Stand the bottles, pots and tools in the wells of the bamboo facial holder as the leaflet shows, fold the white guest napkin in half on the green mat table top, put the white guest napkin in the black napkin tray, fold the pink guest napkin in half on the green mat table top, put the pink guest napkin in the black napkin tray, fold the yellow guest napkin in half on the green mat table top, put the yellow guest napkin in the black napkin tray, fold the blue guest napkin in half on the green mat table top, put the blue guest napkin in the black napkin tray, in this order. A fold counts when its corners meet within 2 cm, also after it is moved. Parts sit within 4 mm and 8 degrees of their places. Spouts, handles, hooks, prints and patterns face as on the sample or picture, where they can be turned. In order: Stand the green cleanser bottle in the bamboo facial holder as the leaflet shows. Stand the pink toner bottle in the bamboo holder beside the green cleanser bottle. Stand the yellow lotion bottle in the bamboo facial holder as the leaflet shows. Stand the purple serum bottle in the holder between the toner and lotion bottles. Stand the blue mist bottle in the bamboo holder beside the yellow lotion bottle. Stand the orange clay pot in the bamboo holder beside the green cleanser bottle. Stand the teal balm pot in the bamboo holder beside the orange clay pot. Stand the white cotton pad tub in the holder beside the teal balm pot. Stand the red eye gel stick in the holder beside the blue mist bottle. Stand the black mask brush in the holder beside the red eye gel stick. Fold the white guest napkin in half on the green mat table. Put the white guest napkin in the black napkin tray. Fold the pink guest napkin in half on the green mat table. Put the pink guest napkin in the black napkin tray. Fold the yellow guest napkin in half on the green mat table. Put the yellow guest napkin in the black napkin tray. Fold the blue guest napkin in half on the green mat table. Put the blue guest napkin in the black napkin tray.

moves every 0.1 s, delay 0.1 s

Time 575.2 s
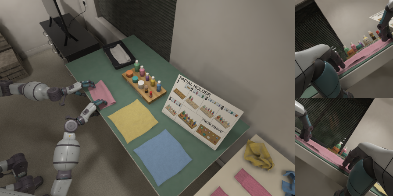C553 R412765434549569553548428550076t521510653i530606654m506606655e369771278 L384766475564570532438572469077t521491653i530394654m506394654e220758479

R491496494 L492496495
R489499492 L491498493
R491500493 L492499493
R495502496 L496502496
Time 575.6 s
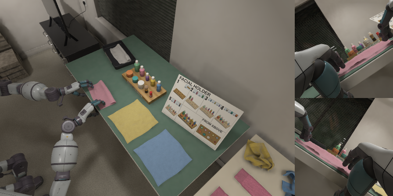C553 R408764431549569553548428550076t521510653i530606654m506606655e368772275 L380765473564569532438572469076t521490653i530394654m506394654e218758479

R498502499 L499502499
hold
R500501500 L500500500
hold
hold
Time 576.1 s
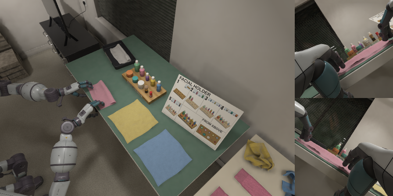C553 R408764431549569553548428550076t521510653i530606654m506606655e368772275 L380766473564570532438572469076t521490653i530394654m506394654e217758479

hold
hold
R500500501
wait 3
R495498500 L499498496e500497502
R490496499 L498496492
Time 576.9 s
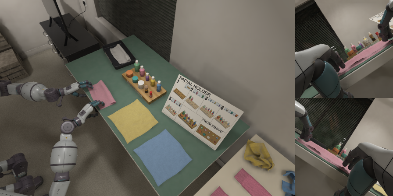C553 R407764431549569553548428550076t521510653i530606654m506606655e368773275 L380766472564570532438572469076t521490653i530394654m506394654e217758479

R484496499e499501500 L496496488
R482499499e498502501 L495499486
R485501499 L496502488
R490503499 L498504492
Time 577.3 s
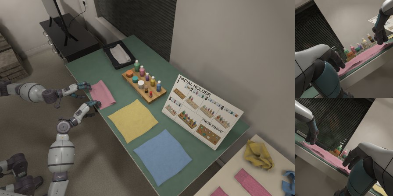C553 R401763431549569553548428550076t521510653i530606654m506606655e367774276 L378765467564570532438572469076t521490653i530394654m506394654e217758479

R495505500 L499506496
R498508500 L500507498
R500508500 L500507500
R500505500 L500506500
